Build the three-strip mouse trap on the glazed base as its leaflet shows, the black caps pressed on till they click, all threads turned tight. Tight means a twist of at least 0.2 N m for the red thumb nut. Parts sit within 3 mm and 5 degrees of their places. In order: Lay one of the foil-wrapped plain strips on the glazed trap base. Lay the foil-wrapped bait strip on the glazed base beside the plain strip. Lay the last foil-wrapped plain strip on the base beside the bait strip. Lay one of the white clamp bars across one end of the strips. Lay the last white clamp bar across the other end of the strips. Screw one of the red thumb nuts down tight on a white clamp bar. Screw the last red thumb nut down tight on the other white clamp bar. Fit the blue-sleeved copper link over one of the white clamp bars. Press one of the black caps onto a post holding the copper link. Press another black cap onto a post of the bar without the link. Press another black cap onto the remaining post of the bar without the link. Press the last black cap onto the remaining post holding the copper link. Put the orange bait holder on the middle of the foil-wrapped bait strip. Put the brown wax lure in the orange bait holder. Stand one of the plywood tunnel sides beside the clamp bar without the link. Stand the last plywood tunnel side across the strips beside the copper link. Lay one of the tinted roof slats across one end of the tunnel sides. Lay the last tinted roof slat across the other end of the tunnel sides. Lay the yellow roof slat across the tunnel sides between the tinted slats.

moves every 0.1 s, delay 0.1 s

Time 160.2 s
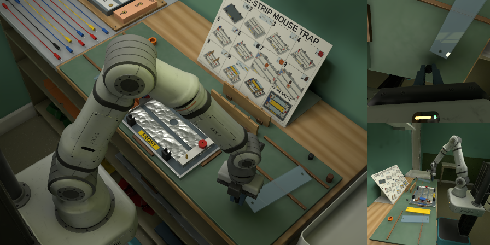C551 R534780410500600499588500452015e474651408

R462492539
R462492540
R463492540
R463492540
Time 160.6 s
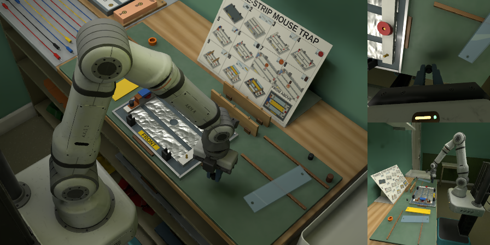C551 R518777427500600499588500452015e462646414

R465495537
R469498533
R479504523
R488508513
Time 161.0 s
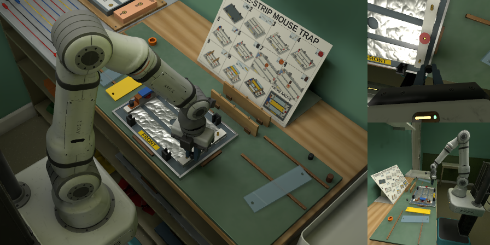C551 R504775442500600499588499452015e452644417

R496507505
R499503501
hold
hold
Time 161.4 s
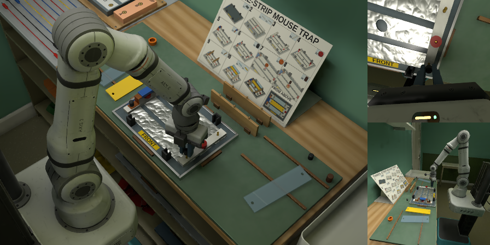C551 R501777445499600499588500452015e453645418

hold
R500501500
R500503500
R500505500
R500505500
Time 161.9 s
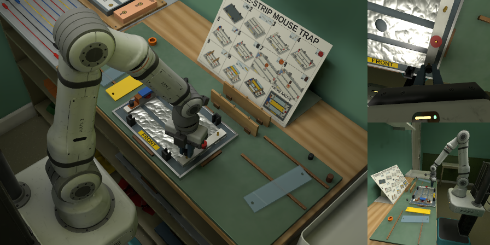C551 R501778445500600500588500452015e453645419

R499505500
R499505500
R500505500
R500505500
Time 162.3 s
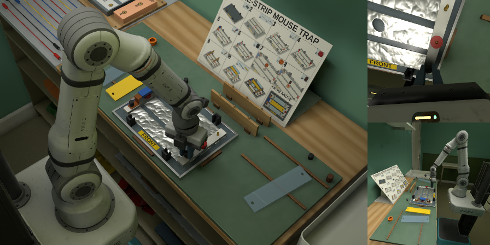C551 R501780446500600500588500452015e455645420

R499505500
R499505500
hold
hold
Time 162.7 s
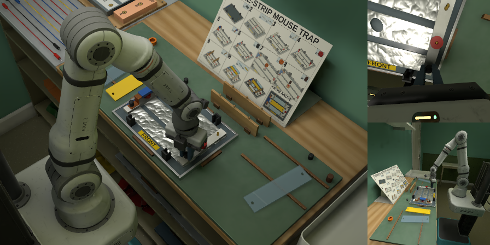C551 R501781446500600500588500452015e456646420

hold
R499502500
R499501500
R499499500
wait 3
R499499500500500500513
hold
hold
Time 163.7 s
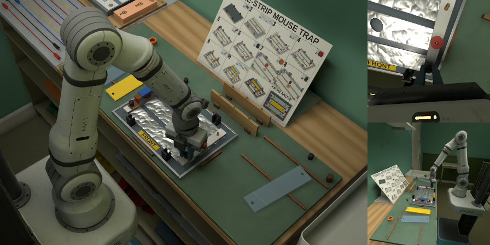C551 R501781445500600499588500452017e456646420

hold
hold
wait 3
R501489500
R503479500
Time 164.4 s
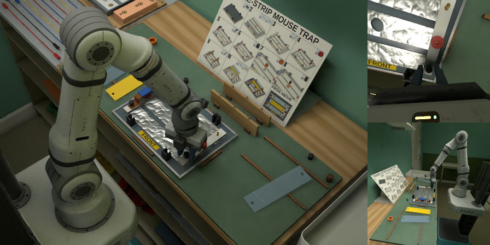C551 R501781446500600500588500452028e456646420

R515477500
R531483502500500500506
R546492503
R553499503
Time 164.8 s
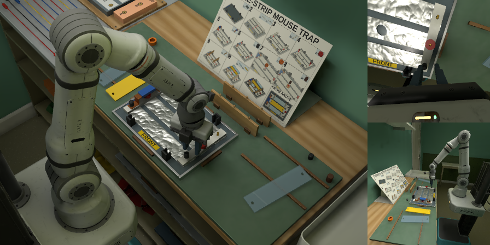C551 R507773446500600500588500452028e453645418

R556504503
R557507503
R557507503
R557507503
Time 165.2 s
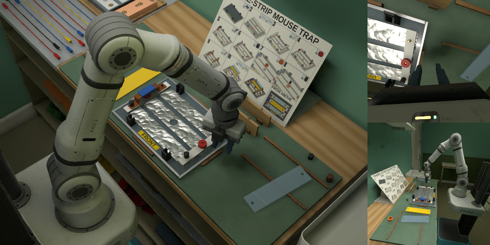C551 R530774447499600500588501452034e469650422

R557507503
R557507503
R556506503
R556506503
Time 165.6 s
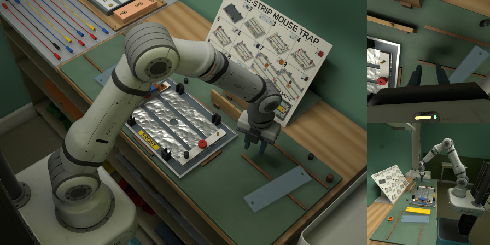C551 R554776447499600500588501452034e486660425

R556507503
R556507503
R554507503
R550506503
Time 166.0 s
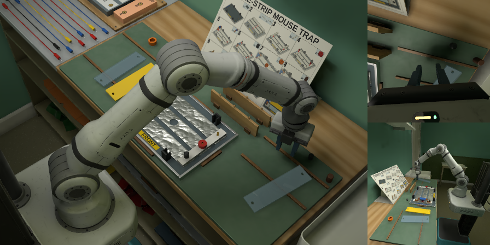C551 R577779448499600500588501452034e502673427

R539504503
R526502502501500500500
R512501501
R504500500
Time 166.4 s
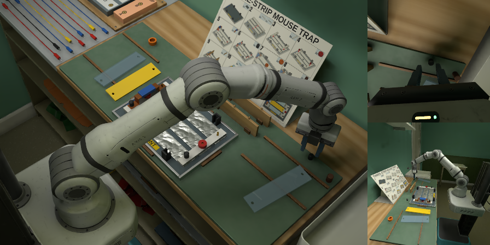C551 R594781449499600500588501452034e512686428

R500500500
hold
R500502499
R500509500
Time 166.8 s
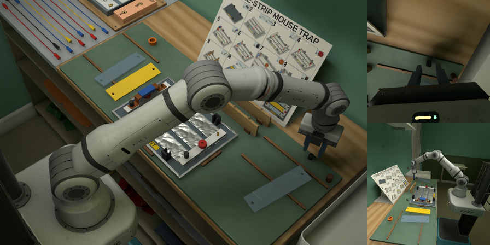C551 R595781449499600500588501452034e513687428

R500517500499500499500
R500519500
R500515500500500500500
R499508500
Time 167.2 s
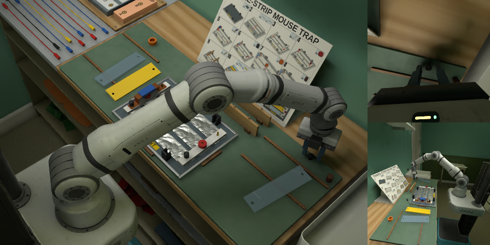C551 R595787449500600500588500452034e514689428

R500503500
hold
R500500500500500500473
hold
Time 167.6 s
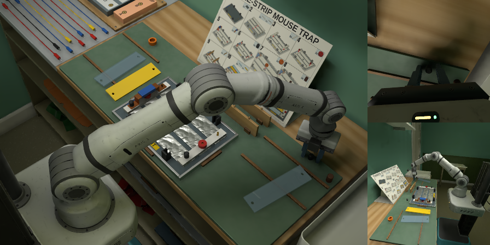C551 R595789449499600500588501452034e515690428

hold
R500499500
hold
hold
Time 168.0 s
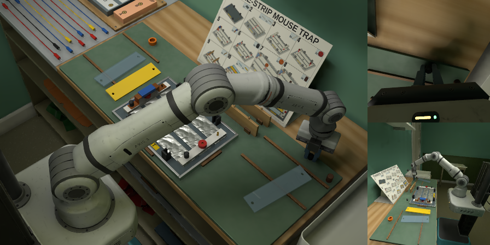C551 R595789449499600500588501452015e515691428

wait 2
R496493501
R489486502
R473483506
R458485509
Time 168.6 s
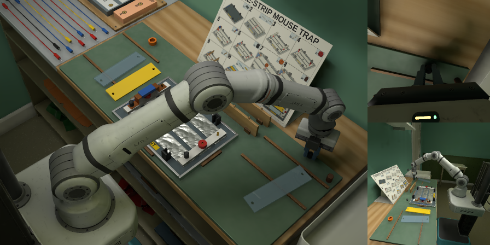C551 R593786449499600500588501452015e513688428

R448487512
R446489512
R445491513
R445491513
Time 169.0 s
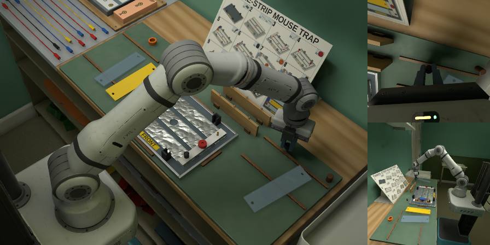C551 R574781454500600500588500452015e500673430

R445490513
R445490512
R445491512
R446491512
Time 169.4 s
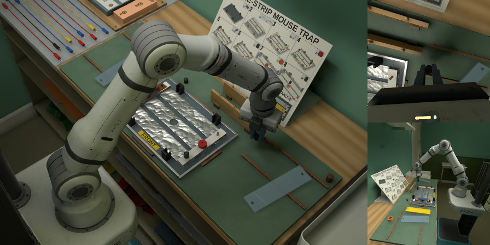C551 R551777460500600500588500452015e485661431

R449493512
R454497511
R468503507
R483508504
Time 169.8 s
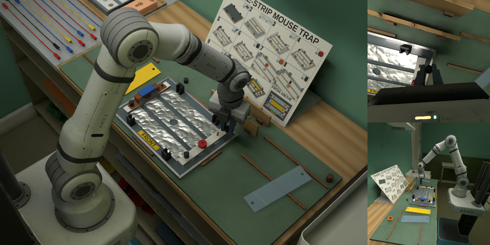C551 R530775465500600500588500452015e472653431

R494507501
hold
R500500500
R500500500
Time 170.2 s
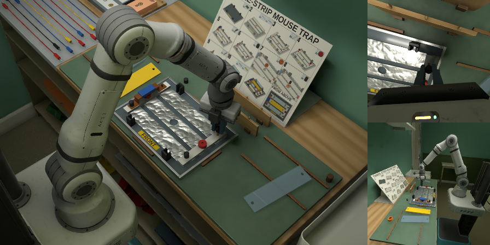C551 R525777466499600500588501452015e471653431

hold
R500501500
R500502500
R500504500
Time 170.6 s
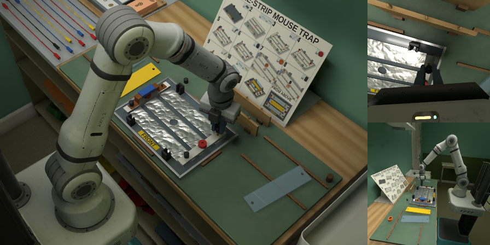C551 R525777466499600500588501452015e471653432

R500505500
R500505500
R500505500
R500505499
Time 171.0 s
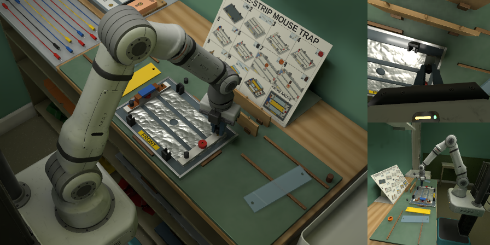C551 R525779466499600500588501452015e472654432

R499505499
R499505500
R500505500
R500506500
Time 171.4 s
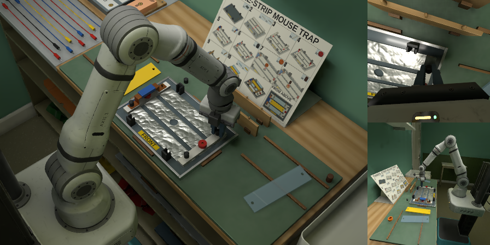C551 R525781466499600500588500452015e473654433

hold
R499503499
R500502499
R500500499
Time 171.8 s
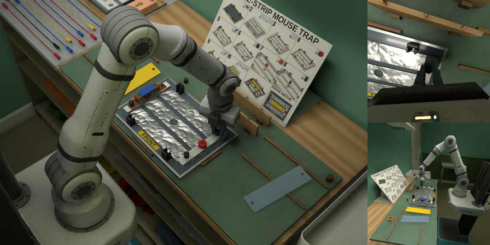C551 R525781466499600500588500452015e473655433

R500499499
hold
hold
hold
R500499499500500500513
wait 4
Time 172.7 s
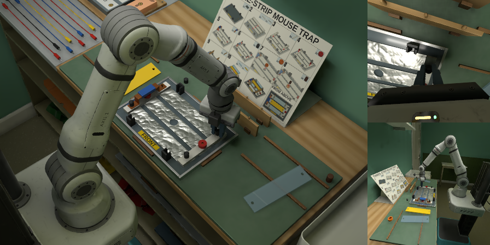C551 R525781466499600500588501452015e473655433

hold
hold
hold
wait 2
R500490500
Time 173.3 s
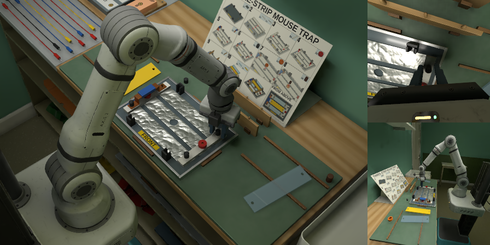C551 R525781466499600500588501452028e473654433

R499482502
R495481512
R490487524500500500506
R485493539
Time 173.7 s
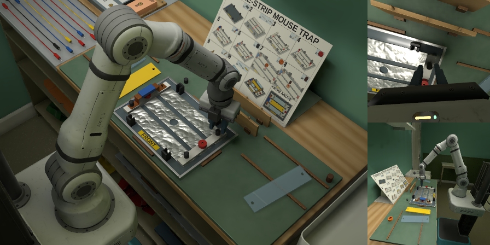C551 R525776468499600500588501452028e470653432

R481497549
R479500554
R478502554
R478502553
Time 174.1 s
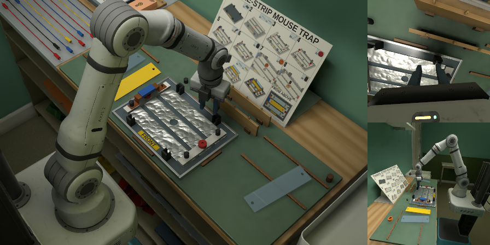C551 R518774487500600499588500452034e467654440

R478502553
R478502553
R478503553
R479506551
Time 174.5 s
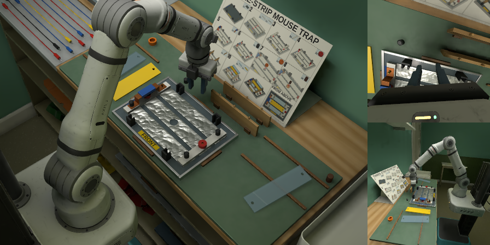C551 R509775509500600499588500452034e466659452

R481511546
R487514532
R493515517
R498510506
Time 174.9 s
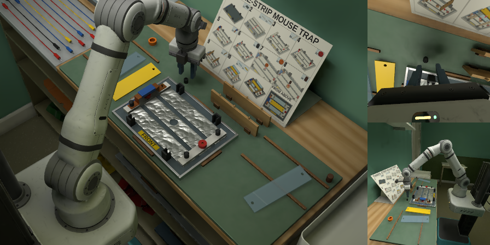C551 R502779528500600499588500452034e464666463

hold
hold
hold
hold
R500509500
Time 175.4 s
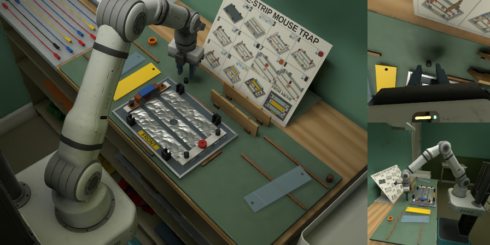C551 R502781529499600500588500452034e465668465

R500518499
R500520499
R500515499
R499508500
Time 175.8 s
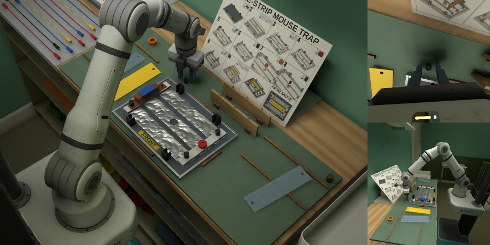C551 R502787529499600500588500452034e466670467

R499503500
hold
R500499500500500500473
hold
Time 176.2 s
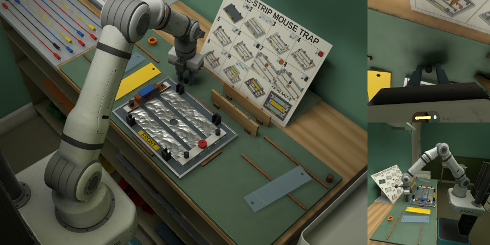C551 R502789529499600500588500452034e466671468

R500500500
hold
hold
hold
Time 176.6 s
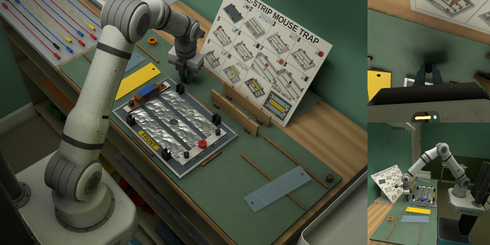C551 R502789529499600500588500452015e466671468

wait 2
R500491500
R498482499
R492471495
R484467490
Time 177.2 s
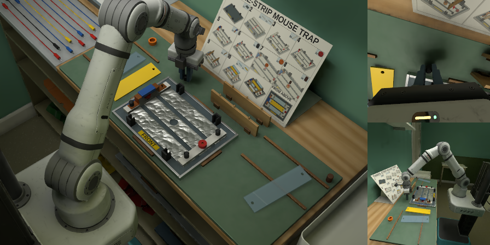C551 R501784529499600500588500452015e466669467

R473471483
R466482478
R465493477
R469499480
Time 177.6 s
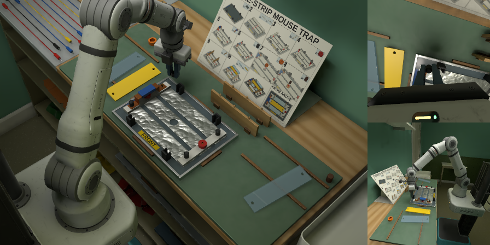C551 R489774522500600500588500452015e458660458

R479506487
R489509493
R497507498
R499503499
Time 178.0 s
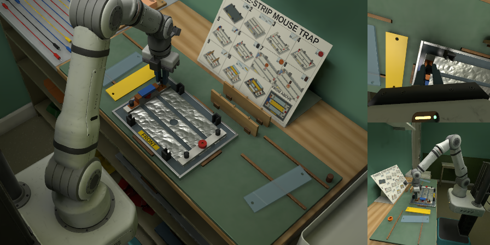C551 R482777517500600500588500452015e453657454

R500500500
hold
hold
hold
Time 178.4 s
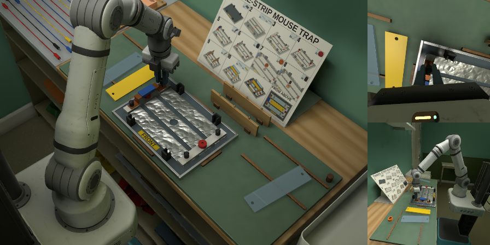C551 R482777517499600500588500452015e453657455

R500500500
R500502500
R500504500
R500505500
R500505500
R500505500
